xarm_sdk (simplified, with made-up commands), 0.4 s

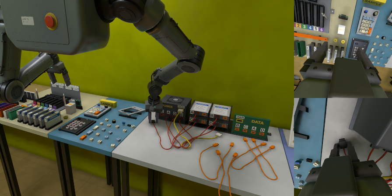R 461 -160 16, 12 6 -99, 44 -90 0, 29. L 304 350 223, 26 0 -97, 0 -100 0, 94. Base. Camera -579 -568 593, 85 37 -36, 40 -92 1
right.set_servo_cartesian([461.3, -160.1, 16.1, -180.0, -8.0, 26.1])
right.set_gripper_position(264)
left.set_servo_cartesian([304.5, 349.9, 223.4, 179.9, -14.9, -0.3])
left.set_gripper_position(850)
base.move(0.0, 0.0, 0.0)

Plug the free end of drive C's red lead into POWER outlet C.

right.set_servo_cartesian([461.6, -159.9, 14.5, -180.0, -8.1, 26.1])
right.set_gripper_position(1)
left.set_servo_cartesian([304.6, 349.9, 223.4, 179.9, -15.0, -0.2])
